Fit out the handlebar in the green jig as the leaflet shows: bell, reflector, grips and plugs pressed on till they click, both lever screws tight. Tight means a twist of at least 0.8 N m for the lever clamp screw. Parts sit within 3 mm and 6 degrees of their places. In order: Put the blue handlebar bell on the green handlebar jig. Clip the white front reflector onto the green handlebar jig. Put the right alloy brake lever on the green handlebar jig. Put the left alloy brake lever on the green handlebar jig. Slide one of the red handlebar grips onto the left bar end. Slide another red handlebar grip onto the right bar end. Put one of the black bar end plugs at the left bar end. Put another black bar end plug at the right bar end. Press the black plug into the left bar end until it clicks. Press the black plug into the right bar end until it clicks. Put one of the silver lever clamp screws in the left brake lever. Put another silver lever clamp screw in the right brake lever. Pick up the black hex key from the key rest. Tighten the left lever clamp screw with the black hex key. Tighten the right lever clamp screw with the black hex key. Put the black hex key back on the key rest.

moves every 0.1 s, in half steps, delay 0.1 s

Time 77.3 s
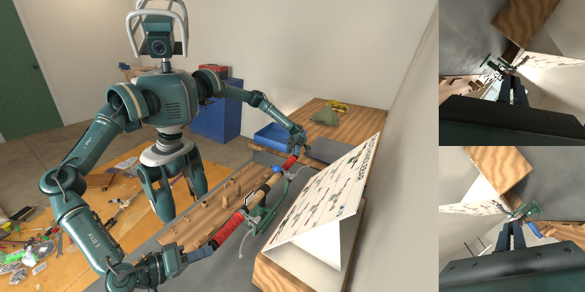C530 R494626330588518545468591527008e394588352 L589626445470518406532409473007e552583538

R512500515 L488500485
R515500520 L483500481
R521500524 L479500476
R525500529 L475500471
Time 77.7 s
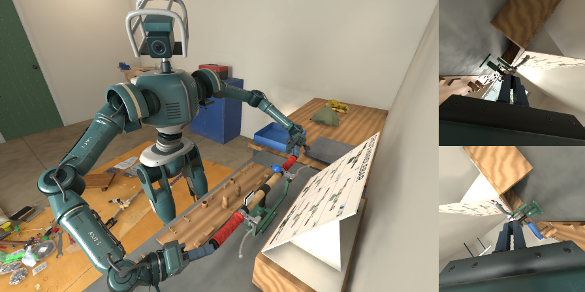C530 R494625331588518544468591527008e393588352 L588626444472518406532409473008e552583539

R525500529 L474500469
R526500531
L474500469
hold
hold
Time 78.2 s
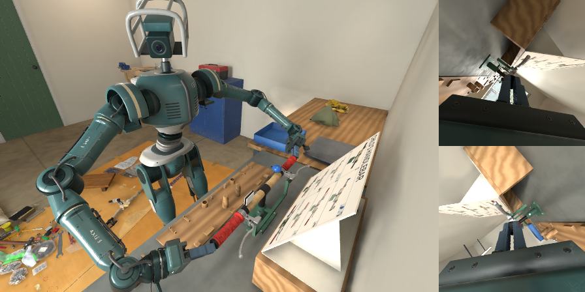C530 R495626332589519542467591527008e392587352 L588626444473519406532409472008e552583540

R508500512 L492500490e506500487
R494500494e511498496 L508500510e506498487
R480500484 L515500531
R468498481498500501514 L510500547503502497514
R462502494494496506500 L485506548516510486500
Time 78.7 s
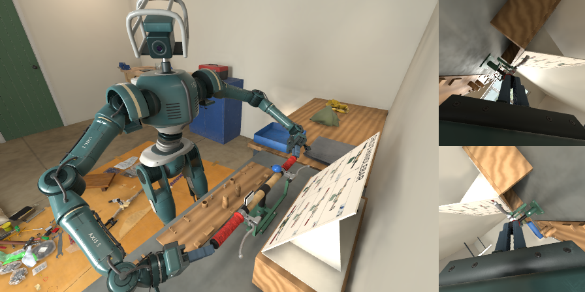C530 R493626330588518545468591527008e393587352 L589626446470518406532409473007e552582539

R458504506487492511500 L458510544529518475500
R460506524479486518500 L443512537536522471500
R463508540472482524500 L436514535539524467500
R467510545471480525500 L433514532541526465500
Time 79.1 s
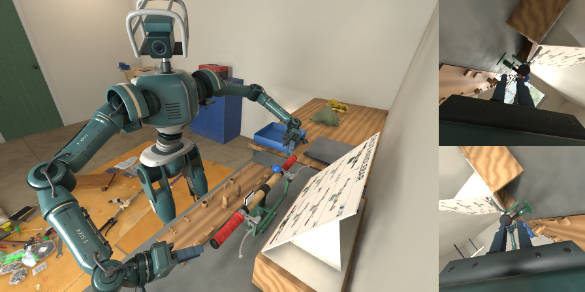C530 R485626331583529547459590517022e387582352 L582628455465539415515412454021e550575547

R467510545471480525500 L429512529541526465500
R466510543469482526500 L421514517541526467500
R466508543469482526500 L411516501539524467500
R468508543469480526500 L407514481536522471500
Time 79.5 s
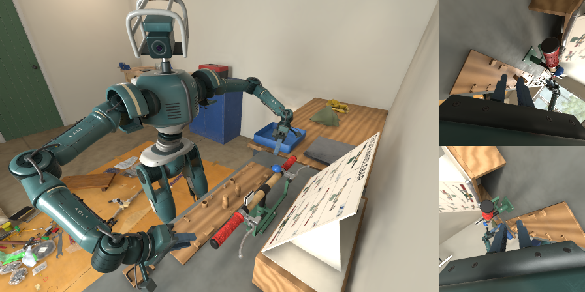C530 R478629341569554548443582491022e380574352 L567631461465570437484430431021e547567554

R475508543471480527500 L408512466529518475500
R477510544471480527500 L408514455526516478500
R481508543469480528500 L412512452524514479500e538504432
R482508540469480526500 L412512454523514480500e540506412
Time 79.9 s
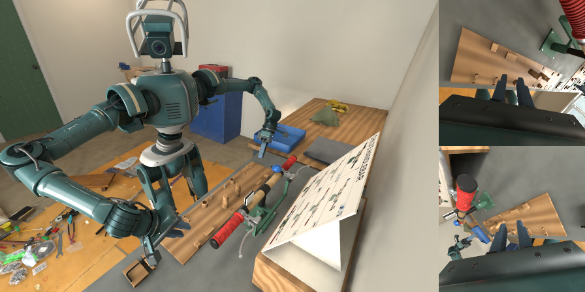C530 R473630350550575542432565466022e377569353 L547634455473588460462452421021e551567549

R488506540469480526500 L412510452523514480500e540506395
R490506539471480525500 L410512453523512481500
R492506539471480527500 L411510450523512481500
R492506539469482528500 L409510451523514481500
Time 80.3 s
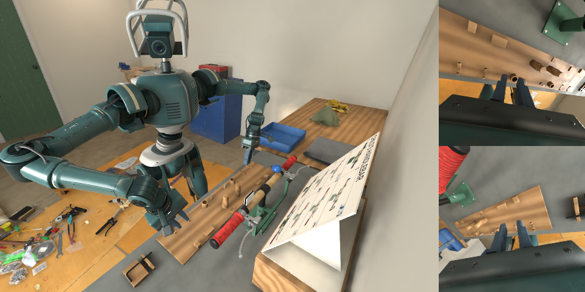C530 R470632359530591529428541444022e380569352 L528636445484596478448472419021e559568528

R494504538469482526500 L412510452523514481500
R495502534472482522500 L420520458521512482500
R495500529477484520500 L433530464516510486500e470514371
R496500525482488517500 L456538477510508492500
